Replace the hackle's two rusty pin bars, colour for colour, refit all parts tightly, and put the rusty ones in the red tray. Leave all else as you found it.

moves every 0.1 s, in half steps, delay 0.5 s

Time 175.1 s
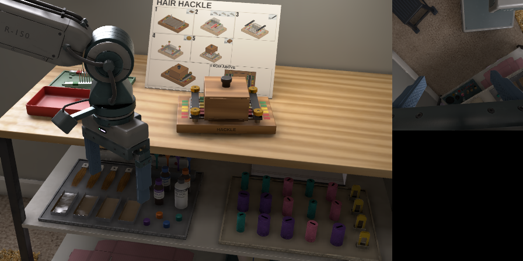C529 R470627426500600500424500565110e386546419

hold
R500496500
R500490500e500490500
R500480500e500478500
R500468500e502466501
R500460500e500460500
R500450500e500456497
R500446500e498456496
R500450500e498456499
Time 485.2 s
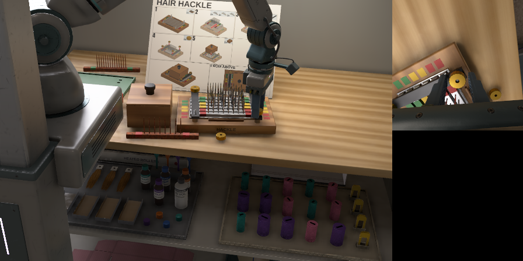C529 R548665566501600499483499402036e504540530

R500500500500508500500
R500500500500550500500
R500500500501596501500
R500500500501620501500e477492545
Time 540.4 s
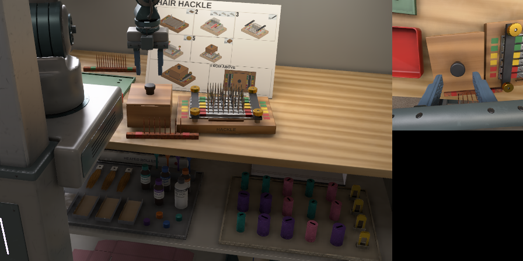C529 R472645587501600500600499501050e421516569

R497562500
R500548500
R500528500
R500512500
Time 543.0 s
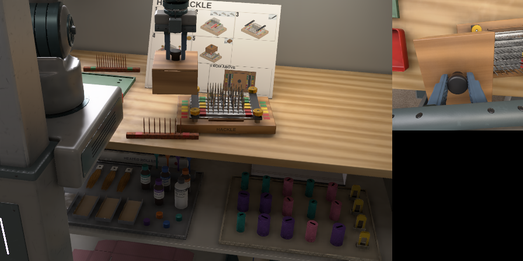C529 R497632585500600499600500501031e435517570

hold
hold
hold
hold
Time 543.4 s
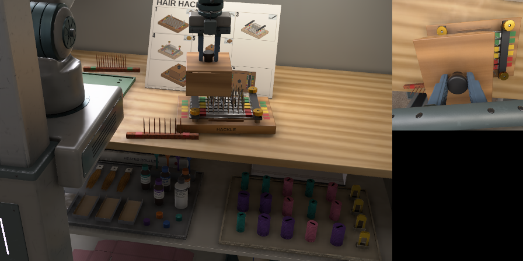C529 R515632584501600499600499501031e445522572

R517500502
R535502503499502501500
R553512505
R554526504
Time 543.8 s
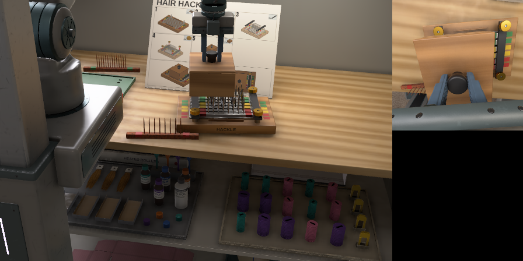C529 R516632584501600499600499502031e445522572

R535544503500502500500
R513556501e522540521
R500554500
R499542499
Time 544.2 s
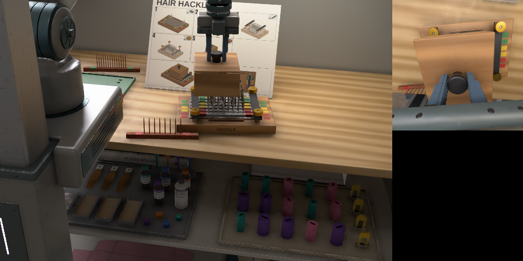C529 R520633585500600499600500501031e448524573

R500522500
R500506500
hold
hold
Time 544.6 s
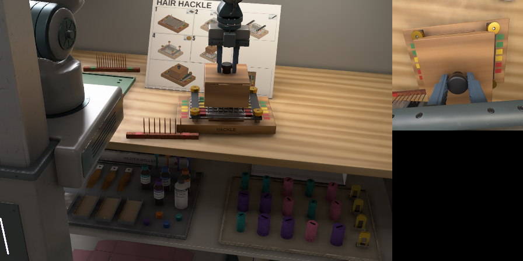C529 R527643585500600498600500500031e455532576

R500504497
R500510497500498500500
R500514497
R500514497
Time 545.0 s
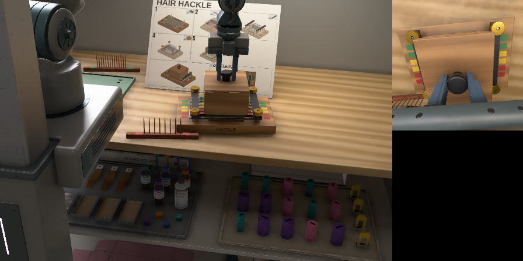C529 R527647585500600498600500500031e457536578

R499514499
R500512500
R500506500
hold
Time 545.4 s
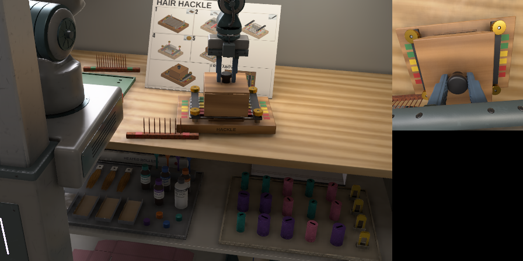C529 R527649585500600498600500501031e457536578

R500500500
hold
R500502500500500500519
hold
